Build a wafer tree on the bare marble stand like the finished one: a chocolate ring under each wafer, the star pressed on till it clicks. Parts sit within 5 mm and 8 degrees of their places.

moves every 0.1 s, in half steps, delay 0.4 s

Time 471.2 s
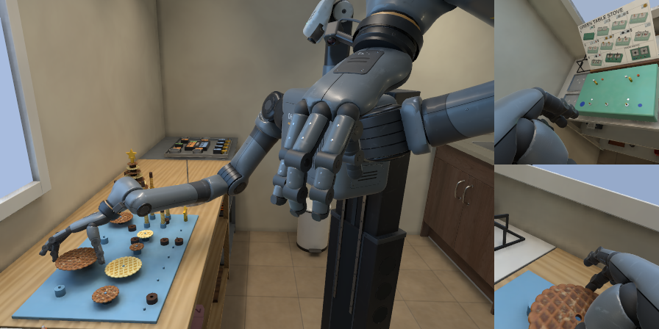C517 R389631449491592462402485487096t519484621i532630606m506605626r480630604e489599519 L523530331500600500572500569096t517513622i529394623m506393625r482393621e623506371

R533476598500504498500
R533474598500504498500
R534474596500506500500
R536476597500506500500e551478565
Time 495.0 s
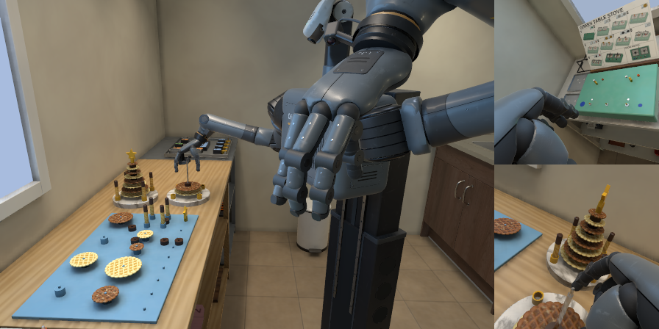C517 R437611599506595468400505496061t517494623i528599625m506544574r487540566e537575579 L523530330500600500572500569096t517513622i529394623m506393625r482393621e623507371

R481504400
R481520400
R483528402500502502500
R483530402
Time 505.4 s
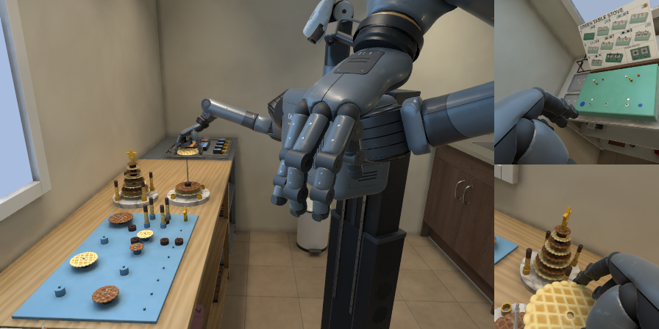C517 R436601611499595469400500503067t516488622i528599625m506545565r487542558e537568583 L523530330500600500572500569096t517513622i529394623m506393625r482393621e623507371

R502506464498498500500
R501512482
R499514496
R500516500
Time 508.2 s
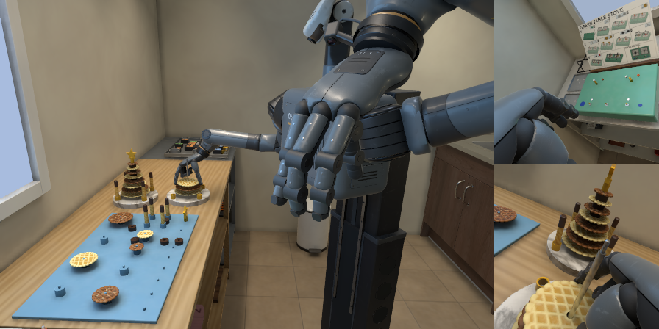C517 R437631596499594467400500502069t516486621i528598625m506545565r487542558e542580575 L523530330500600500572500569096t517513622i529394623m506393625r482393621e623507371

Ri501504499
Rt500498499i500504499
Rt500498499
Rt500498499i500504499
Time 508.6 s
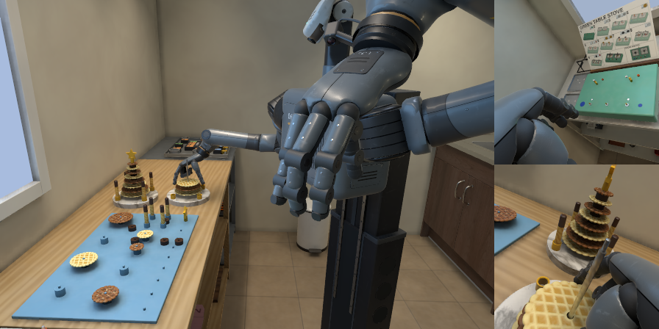C517 R437631596499594467400500502080t515478618i529604623m506545565r487542558e542580575 L523530330500600500572500569096t517513622i529394623m506393625r482393621e623506371

Ri500504499
Ri500504498
Ri500501499
R500496500i500502499
R500492500i500502499
R500484500i500502499
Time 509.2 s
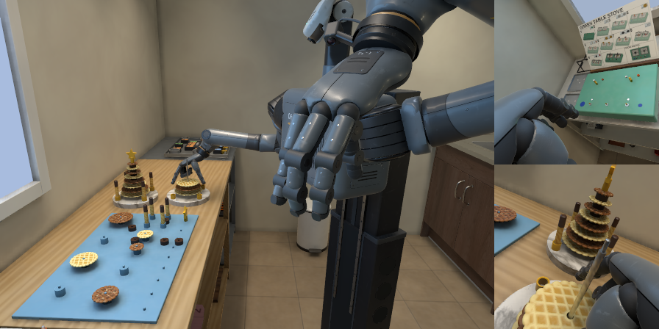C517 R437631596499594467400500502085t514476617i530610622m506545565r487542558e542580575 L523530330500600500572500569096t517513622i529394623m506393625r482393621e623506371

R500476500
R500470500
R500470498i500502499
R500478500i500502499
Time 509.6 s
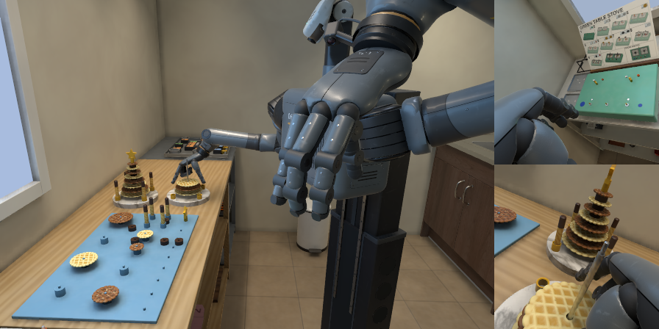C517 R437630596499594467400500502085t514476617i529609622m506545565r487542558e542579575 L523530330500600500572500569096t517513622i529394623m506393625r482393621e623506371

R500490500i500502499
Ri500502499
Ri500502499
Ri500502499
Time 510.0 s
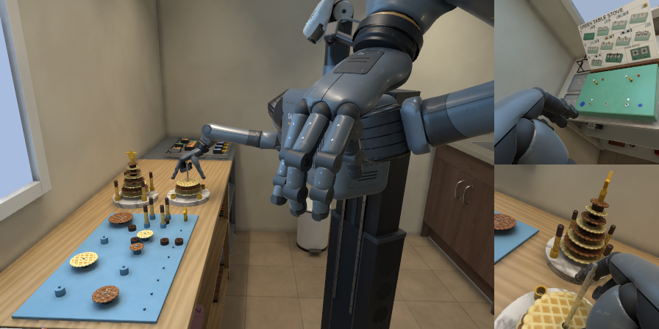C517 R437624596499595467400500502084t514476617i529606623m506545565r487542558e543578576 L523530330500600500572500569096t517513622i529394623m506393625r482393621e623506371

R502488502t503516507i500494501m500499510r500498509
R501466506t503522507i499490501
R501440508500502500500t502521506i499490500
R501416508500506500500i499492499
R499408494500510498500t500510500i499493499
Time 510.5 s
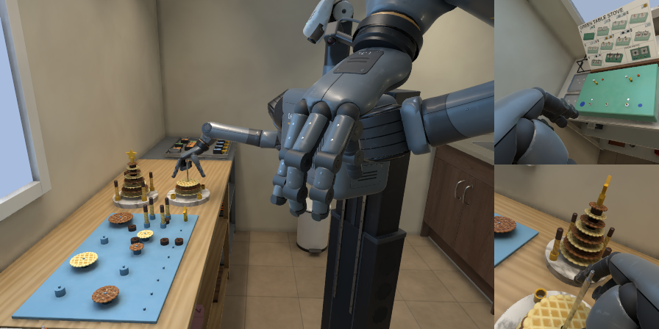C517 R437623596499594467400500502082t514476617i529603624m506545565r487542558e543577577 L523530330500600500572500569096t517513622i529394623m506393625r482393621e623507371

R496414463500514498500t500511500i499491500
R492438434498516500500t500511500i500496500
R489472411498518500500t500505500i500496500e523498495
R487500401498520498500t500504500i500498500
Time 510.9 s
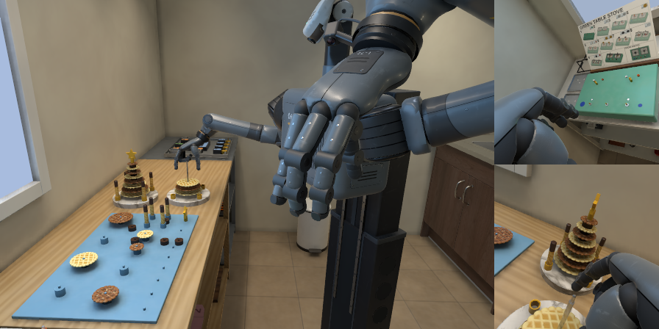C517 R437608598498595467400500506053t517498624i528590625m506544574r487540567e544572579 L523530331500600500572500569096t517513622i529394623m506393625r482393621e623506371

R487518399498522498500t500507500i499491500r500500499
R487526399498522500500t500499500i500499500r500501500
R489528399498522500500t500503500i500495500
R489528401498522498500t500498500i500503500
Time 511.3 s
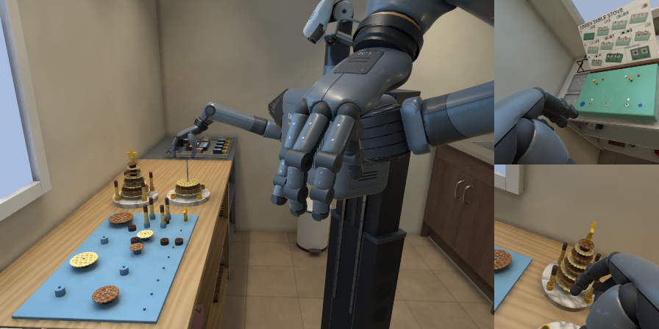C517 R435598582495595468402501519039t517509624i527584625m506544575r487540567e549572579 L523530330500600500572500569096t517513622i529394623m506393625r482393621e623506371

R491528401498522498500
R493530400498524500500r500499500
R495528400498524500500
R497528400498522498500
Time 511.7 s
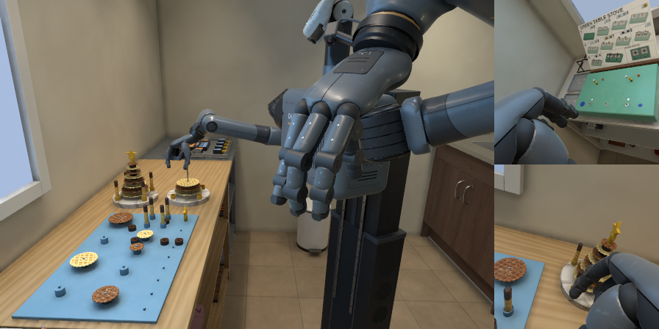C517 R433603559490595469407502535033t517512624i526579625m506544575r487541567e548578575 L523530330500600500572500569096t517513622i529394623m506393625r482393621e623506371

R501530401498522498500
R505528402498522500500e460536470
R511528403498520498500
R515534403498518498500
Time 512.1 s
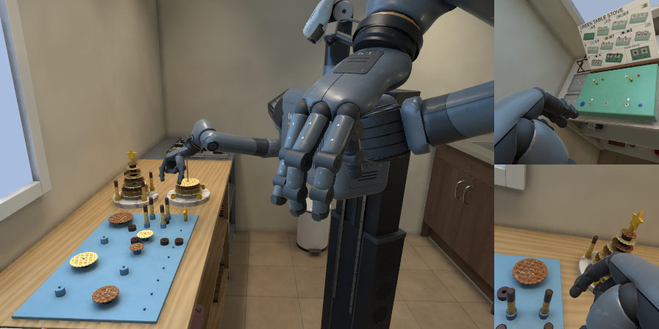C517 R432609540486594470413503550036t517511624i527581625m506544575r487540567e544585571 L523530330500600500572500569096t517513622i529394623m506393625r482393621e623506371

R516544407498518498500
R514556419498514498500
R510570435500508498500e491522466
R507572457500504500500e499512480
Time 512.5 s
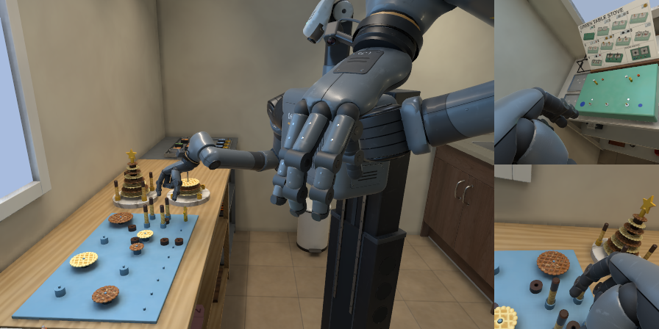C517 R434616515482594472424504565036t517511624i527582625m506544575r487540567e533596560 L523530330500600500572500569096t517513622i529394623m506393625r482393621e623506371

R505558481498502500500e505506491
R503538494
R502518500
hold
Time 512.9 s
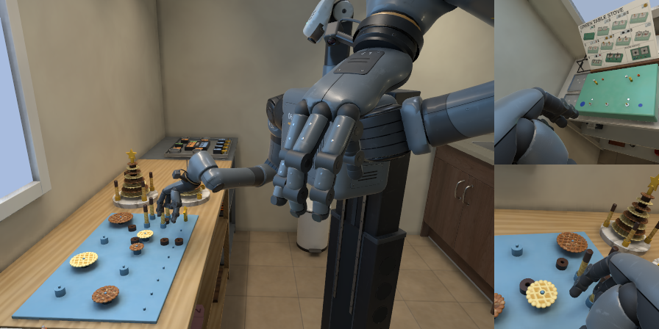C517 R437630499480595475430505572036t517511624i527582625m506544575r487540567e531601552 L523530330500600500572500569096t517513622i529394623m506393625r482393621e623506371

hold
hold
R493508495t500505500i500495500
R487520490t500510500i499490500
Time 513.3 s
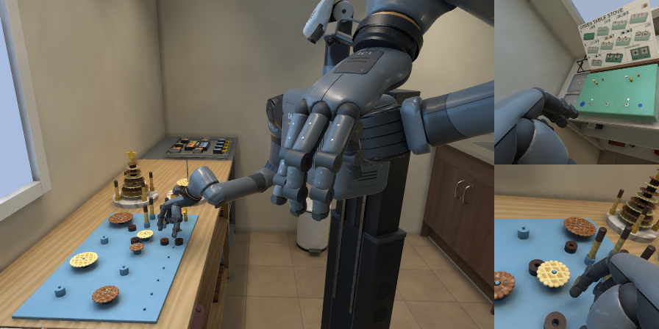C517 R438637497480594474431506572036t517511624i527582625m506544575r487540567e532602552 L523530330500600500572500569096t517513622i529394623m506393625r482393621e623506371

R488524488t500512500i499488500
R491524491t500511500i499487500
R495520495t500510500i499493500
R498514500t500499499i500497499
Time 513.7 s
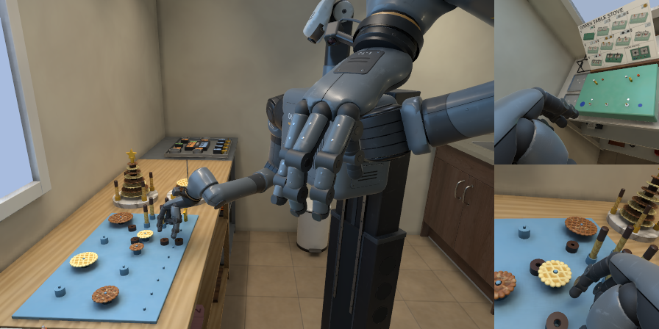C517 R437638496480594474431506572033t517513624i526579625m506544575r487540567e531602551 L523530330500600500572500569096t517513622i529394623m506393625r482393621e623506371

Rt500504499i499493498m500500499r500500499
Rt501507498i499489497m500500497r500500497
Rt501510498i499489497
Rt501510498m500500497r500500497
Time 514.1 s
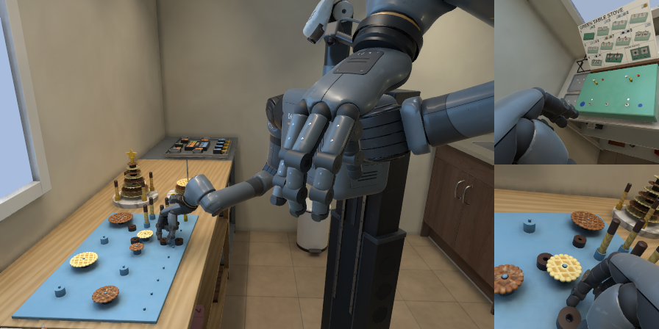C517 R435643495480594474431505572014t517525624i525567625m506544575r487540567e530603549 L523530330500600500572500569096t517513622i529394623m506393625r482393621e623506371

Rt501511498m500500497r500500497
Rm500500497r500500497
Rt502510498m500500497r500500497
hold
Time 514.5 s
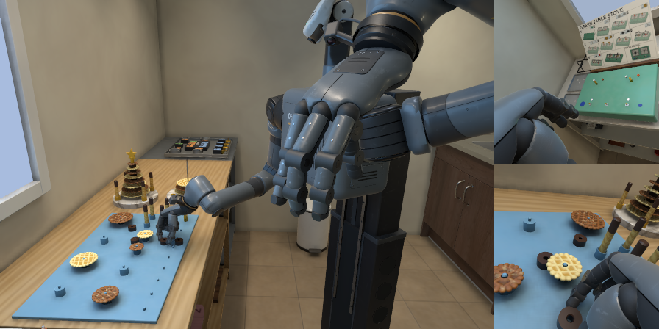C517 R435643495480594474431506572012t516525623i525563624m506544572r487540564e530603549 L523530330500600500572500569096t517513622i529394623m506393625r482393621e623506371

Rm500500497r500500497
hold
hold
R500496500m500500497r500501499
R500490500
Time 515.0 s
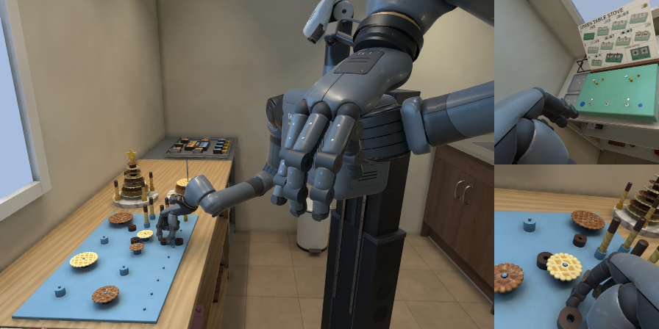C517 R435643495480594474431506572012t516525623i525563624m506544568r487540560e530603549 L523530330500600500572500569096t517513622i529394623m506393625r482393621e623506371

R500482500
R502474502m500501499r500501499
R500450510e492494511
R499428522e491490519
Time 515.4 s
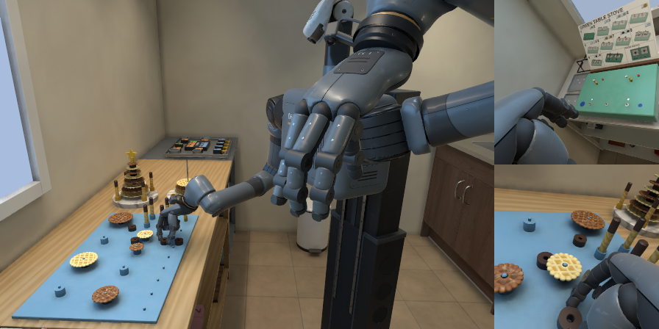C517 R435643495480594474431506572012t516525623i525563624m506544565r487540558e530603549 L523530330500600500572500569096t517513622i529394623m506393625r482393621e623506371

R495424546r500501499
R491430571502500500500
R491442588
R491456598e528472543
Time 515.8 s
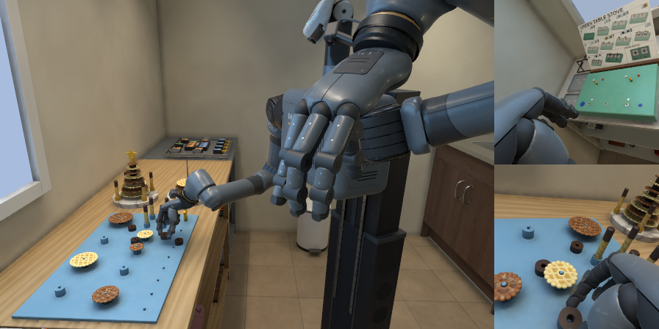C517 R435634496480594474431505572013t516525623i525563624m506545563r487542557e529602551 L523530330500600500572500569096t517513622i529394623m506393625r482393621e623506371

R495464600e534468542
R498466603e539470536
R504468604e542472531
R508466602502500502500e543472525
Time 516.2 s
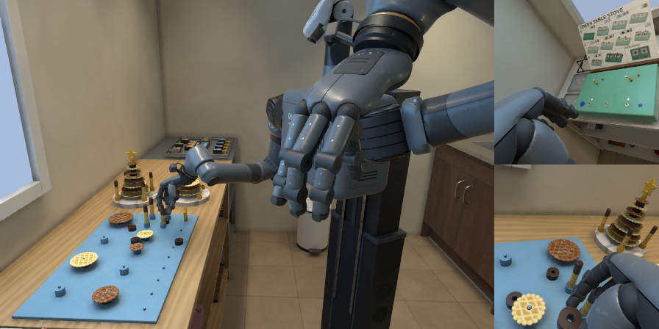C517 R433620513480595474431505572013t516525623i525563624m506545563r486542556e532597559 L523530330500600500572500569096t517513622i529394623m506393625r482393621e623506371

R511466601e541472521
R513468601
R515468601
R517468602
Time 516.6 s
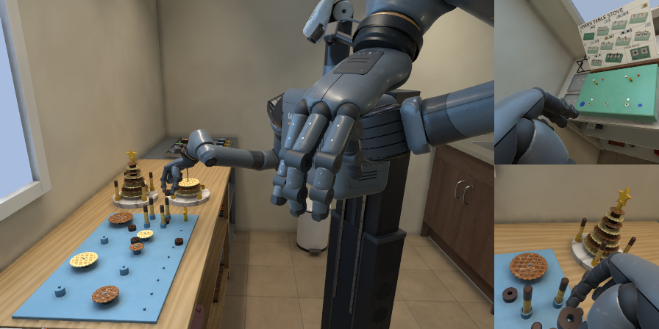C517 R433612536480594474431505572013t516525623i525563624m506545563r486542556e541590566 L523530330500600500572500569096t517513622i529394623m506393625r482393621e623507371

R519468602
R519468600
R521470600502500500500e520474515
R521472602e516472517
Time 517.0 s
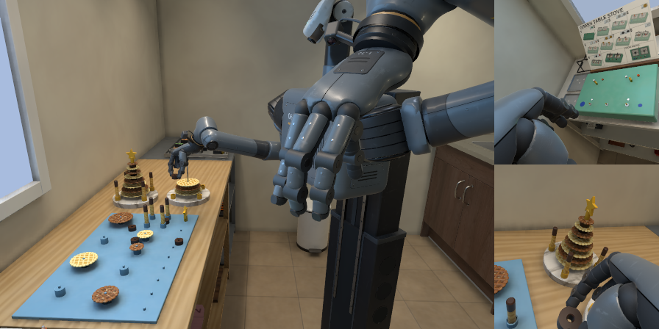C517 R435606555480594474431505572013t516525623i525563624m506545563r486542556e547586569 L523530330500600500572500569096t517513622i529394623m506393625r482393621e623507371

R521476602
R520484596
R515500573
R509512546
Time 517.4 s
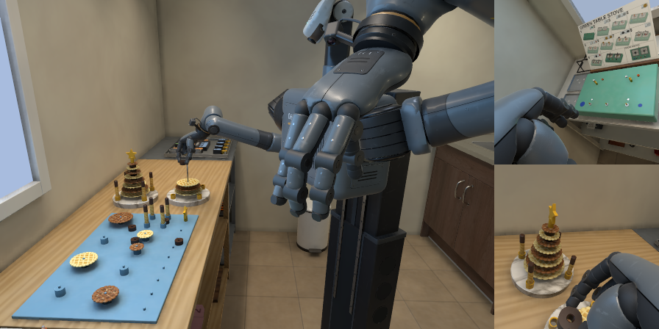C517 R438599578480594474430505572013t516525623i525563624m506545563r486542556e552581571 L523530330500600500572500569096t517513622i529394623m506393625r482393621e623507371

R503512523
hold
hold
hold
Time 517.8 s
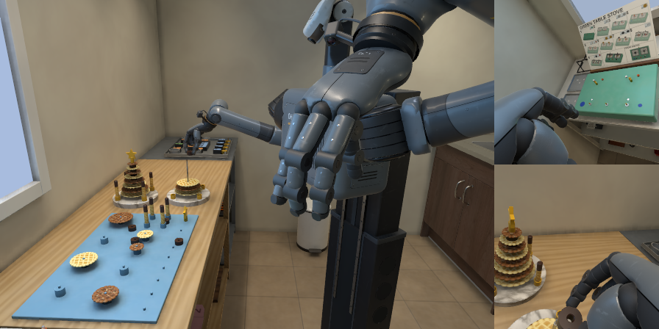C517 R442596600479594474430505572013t516525623i525563624m506545563r486542556e554578574 L523530331500600500572500569096t517513622i529394623m506393625r482393621e623507371

R490500486
R480502475498500500500
R478504472
R483506479498500498500
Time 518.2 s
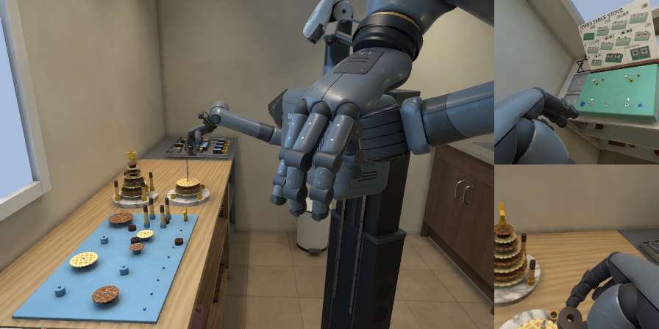C517 R442597601479594474430505572013t516525623i525563624m506545563r486542556e554578574 L523530330500600500572500569096t517513622i529394623m506393625r482393621e623507371

R492508489
R499512496
R500516500
R500518500
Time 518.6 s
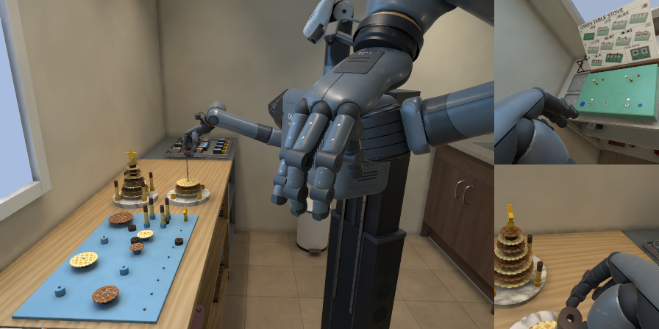C517 R439598596480594473431506572013t516525623i525563624m506545563r486542556e550579574 L523530330500600500572500569096t517513622i529394623m506393625r482393621e623507371

R500518500
R500520500
R500526500
R500534500
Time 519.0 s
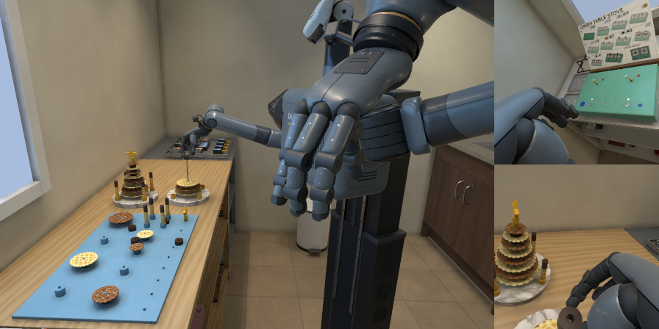C517 R438601595480594473431506572013t516525623i525563624m506545563r486542556e551580573 L523530330500600500572500569096t517513622i529394623m506393625r482393621e623507371

R500544500t503510498
R500552500e508510489
R500556500
R500554500
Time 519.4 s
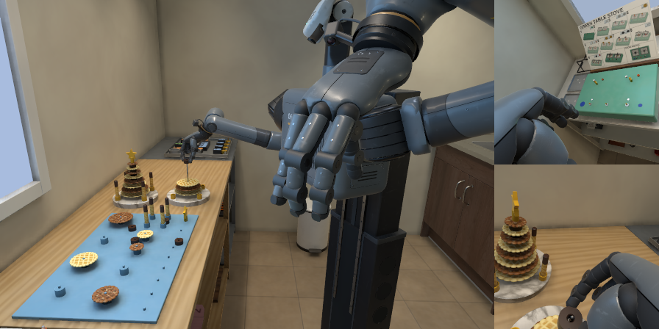C517 R438605595480594473431506572013t516525623i525563624m506545563r486542556e551581572 L523530330500600500572500569096t517513622i529394623m506393625r482393621e623507371

R500550500
R498542500
R498528500
R500516498
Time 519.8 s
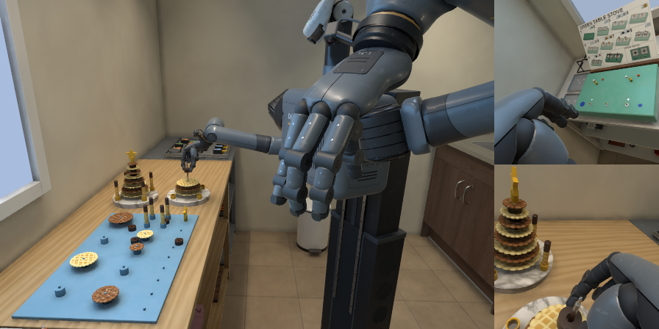C517 R438618595481594473430506572013t517525623i525563624m506545563r486542556e552584569 L523530330500600500572500569096t517513622i529394623m506393625r482393621e623507371

R500508500
R500502500
hold
hold
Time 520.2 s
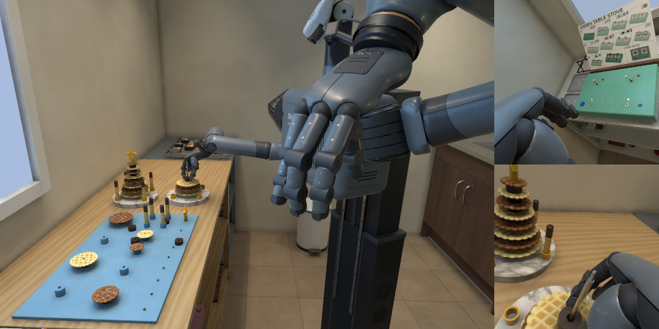C517 R438625596480594473431506572013t517525623i525563624m506545563r486542556e552586567 L523530330500600500572500569096t517513622i529394623m506393625r482393621e623507371

R500500500500502500500t501505499i499495499
R500500500500504500500t500501500i500499500
Rt500499500i500501500
Rt500498500i500501500
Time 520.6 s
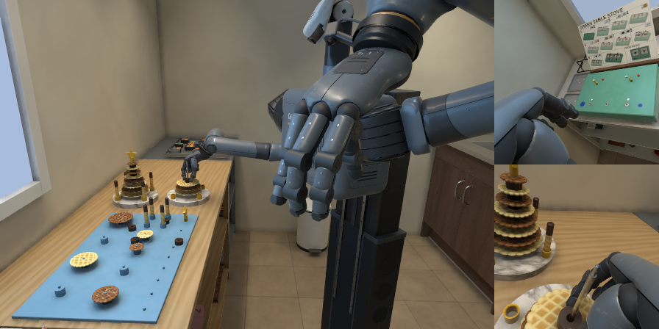C517 R438626595480594473431506572013t517525623i525563624m506545563r486542556e552587567 L523530330500600500572500569096t517513622i529394623m506393625r482393621e623507371

Rt500498500i500502500
Rt500497500i500503500
Rt500492500i501510500m500499504r500499504
R502490500t500487500i501515500m500498507r500498506
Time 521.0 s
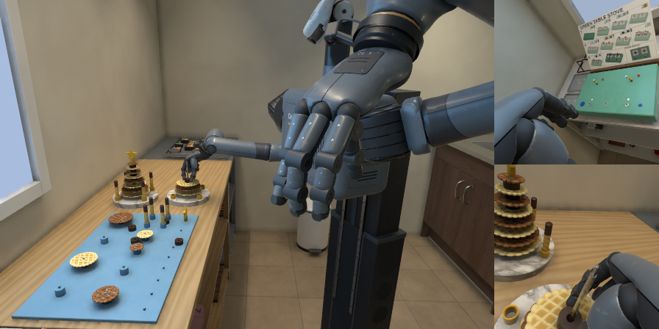C517 R438626595480594473432506573015t516523624i525565625m506545563r486542556e552587566 L523530330500600500572500569096t517513622i529394623m506393625r482393621e623507371

R506466503500498500500t501484500i502518500m500499508r500498508
R507438505500496500500t501482500i502518500m500500507
R508414503500496500500t500482500i502518500m500501505r500500504
R497406491500496500500t500482498i502515500m500500503e498468528
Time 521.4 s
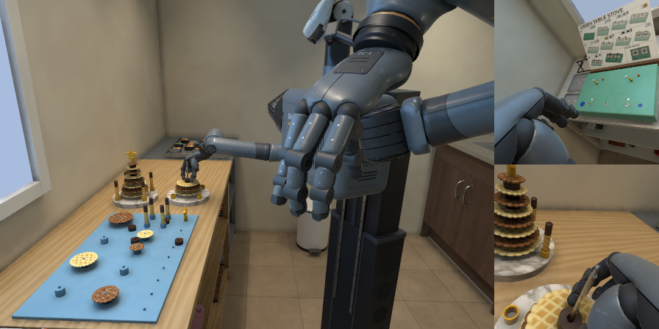C517 R438626595480594473432506573023t516519624i526571625m506544565r487542558e552587566 L523530330500600500572500569096t517513622i529394623m506393625r482393621e623507371

R475418466502494500500t500487498i501514499m500500502r500500502
R452444442502492500500
R438482428500492500500
R431510421500492500500
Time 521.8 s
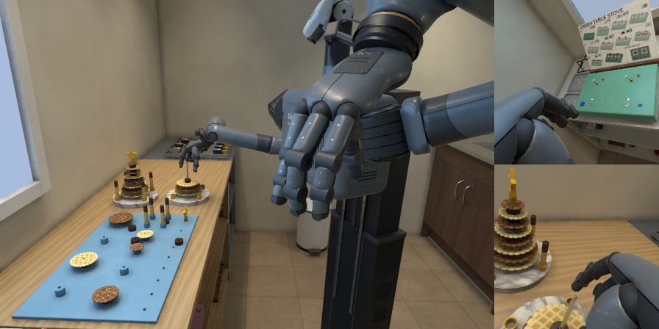C517 R439611596480594473430506571056t517497624i528595625m506544573r487540565e553583570 L523530330500600500572500569096t517513622i529394623m506393625r482393621e623507371

R431526421502492500500
R433532423502492502500e442512497
R433534423502492502500e440512495
R433534421502492502500e437514490
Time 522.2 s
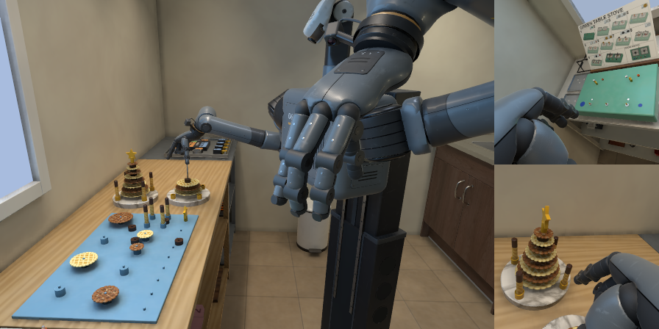C517 R427603580482594473426505567071t517487622i529604624m506544575r487540567e542581574 L523530330500600500572500569096t517513622i529394623m506393625r482393621e623507371

R433534421500492502500
R433536423500492500500
R433538423502492500500
R435542423502494502500
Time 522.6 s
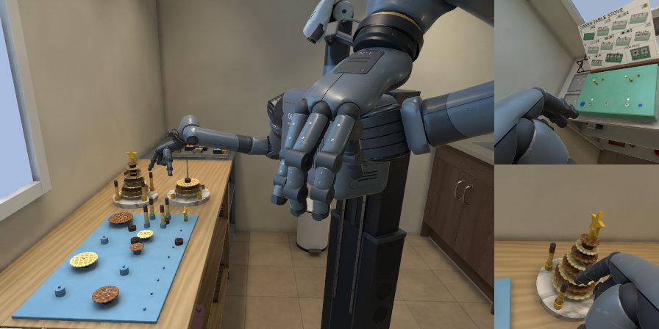C517 R412610563483595473422503562071t517487622i529604624m506544575r487540567e528584573 L523530330500600500572500569096t517513622i529394623m506393625r482393621e623507371

R439548426500494502500
R444558433500494502500
R452570444500496502500
R464574458
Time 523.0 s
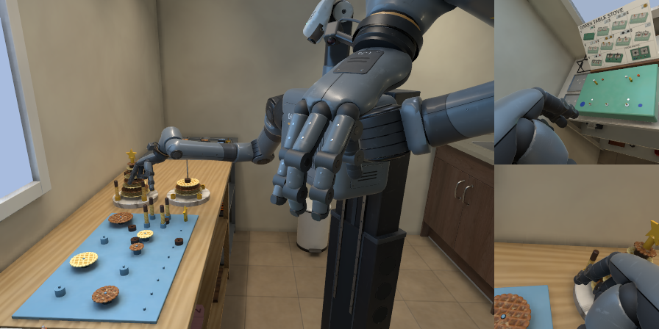C517 R398619545484595473418502558071t517487622i529604624m506544575r487540567e513588566 L523530330500600500572500569096t517513622i529394623m506393625r482393621e623507371

R481562477500498500500e484512475
R493544491e496506489
R500522500e501504494
Re504502499
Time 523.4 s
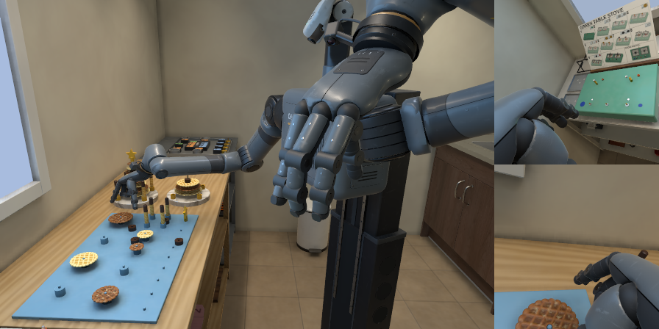C517 R388631533485595473416502555071t517487622i529604624m506544575r487540567e505591558 L523530330500600500572500569096t517513622i529394623m506393625r482393621e623507371

R502500500
hold
R500502500t500504502i500496501
R502510500t500510502i499490501
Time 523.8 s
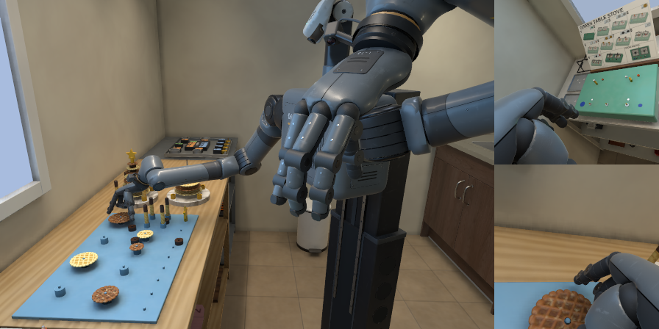C517 R386639531485595473416502554071t517487622i529604624m506544575r487540567e502593554 L523530330500600500572500569096t517513622i529394623m506393625r482393621e623507371

R504512499t500512501i499490500
Rt500504501i500501500
Rt500505502i500499501m500500497r500500498
R500502500i500496502r500500497
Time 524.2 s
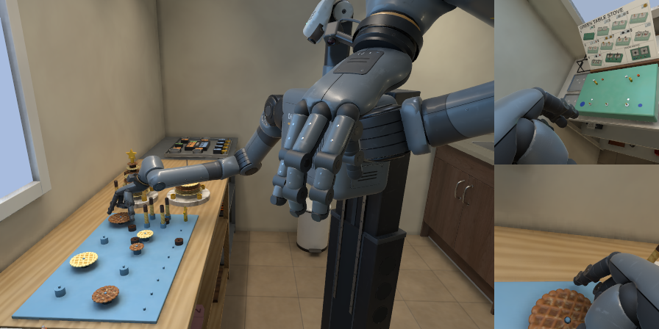C517 R387640531485595473416502554065t517490623i528598626m506544575r487540567e503593554 L523530330500600500572500569096t517513622i529394623m506393625r482393621e623507371

Ri500495501m500500497
Rt500505501i500498500m500500497r500500497
Rt500506501m500500497r500500497
Rm500500497
